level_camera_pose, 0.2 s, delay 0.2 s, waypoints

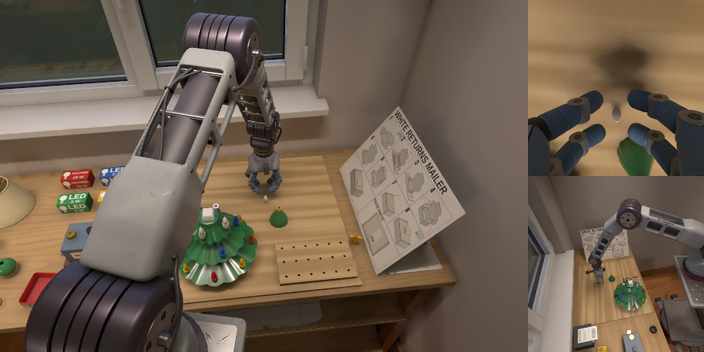R -15 834 750, -1 100 0, 99 1 17, 22, tips 18 -19 147, 18 19 147, -18 19 147, -18 -19 147. Base. Camera 908, -1 73 69, 100 2 0
R496708438499600500599501517022t500500500i500500500m500500500r500500500 B500500500

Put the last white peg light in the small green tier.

R496712437500600501599500517022t500501500i500499500m500499500r500501500
